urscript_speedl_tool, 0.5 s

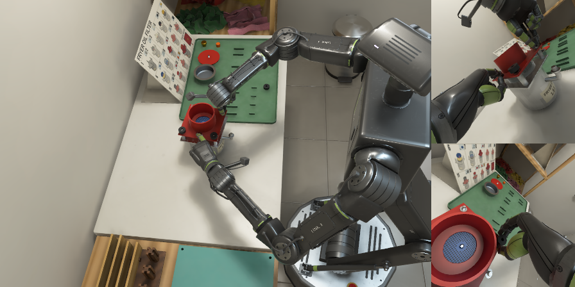R -85 1161 967, 1 100 0, 9 0 100, 22, tips 11 28 124, 24 64 125, 6 66 125, -9 40 63, -21 40 56. L -165 1213 809, -28 82 51, 40 58 -71, 0, tips 33 -78 95, 29 -110 121, 5 -40 64, -10 -38 58, -22 -37 55. Base. Camera 2087, -8 82 57, 100 9 0

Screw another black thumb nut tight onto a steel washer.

speedl(in_tool([-0.003, 0.001, 0.000, -0.01, -0.01, -1.98]), a=5) # right
rq_move(184) # right
set_thumb([0.002, -0.007, 0.000]) # right
set_index([0.000, 0.005, 0.000]) # right
set_middle([0.000, 0.004, -0.002]) # right
set_ring([0.000, 0.000, 0.002]) # right
set_little([0.000, 0.000, 0.000]) # right
speedl(in_tool([0.001, -0.001, 0.000, 0.00, 0.00, 0.00]), a=5) # left
rq_move(255) # left
set_thumb([0.000, 0.000, 0.000]) # left
set_index([0.000, 0.000, 0.000]) # left
set_middle([0.000, 0.000, 0.000]) # left
set_ring([0.000, 0.000, 0.000]) # left
set_little([0.000, 0.000, 0.000]) # left
set_base([0.000, 0.000, 0.000])
